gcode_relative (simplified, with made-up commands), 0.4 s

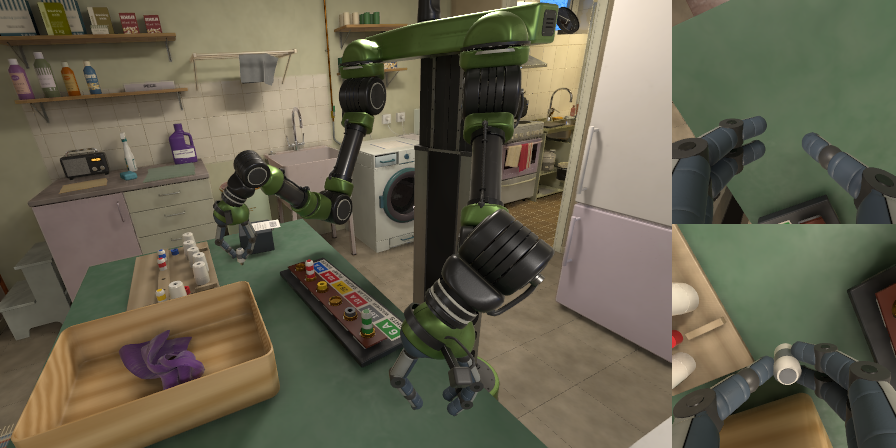R 609 -163 118, 0 0 -100, -85 53 0, 12, tips 0 -15 145, 12 14 146, -12 14 146. L 599 471 113, 0 0 -100, 77 -63 0, 30, tips 0 24 145, 12 -23 147, -12 -23 147. Base. Camera 902 685 529, -55 -74 -38, -78 62 -7

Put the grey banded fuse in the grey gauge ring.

T1 G91 G1 X-28.8 Y90.1 Z-0.2 A-0.3 B-0.1 C1.9 S0.0
